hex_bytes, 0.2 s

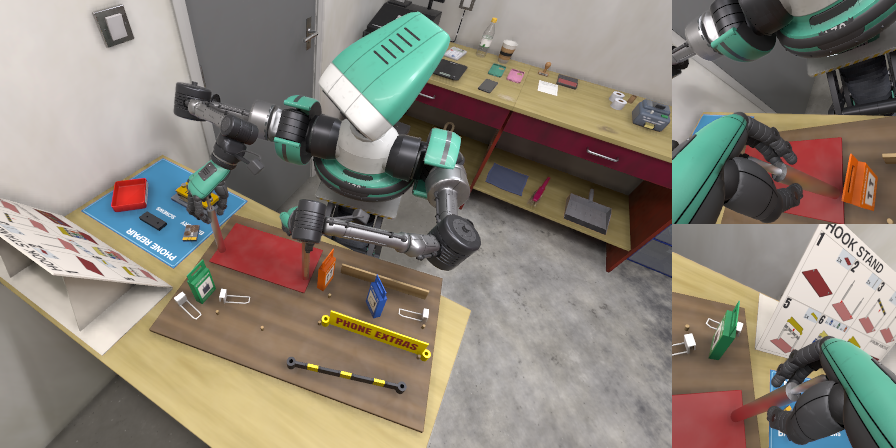R -251 638 566, -1 100 -2, -79 -2 -62, 20, tips 15 31 124, 25 65 126, 6 67 126, -9 40 63, -21 40 57. L -17 632 489, 0 100 1, 22 0 -98, 20, tips 16 -29 124, 25 -64 126, 6 -65 126, -10 -40 64, -21 -39 57. Base. Camera 808, 6 75 65, 100 -8 0

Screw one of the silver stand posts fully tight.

7F37F980382181657EC6E7FE7ED8007F380480080D7F57F38017FD81E7FC8008198038028028007F8594C788008008007F37F97F38008008008018008187FC800819800800800
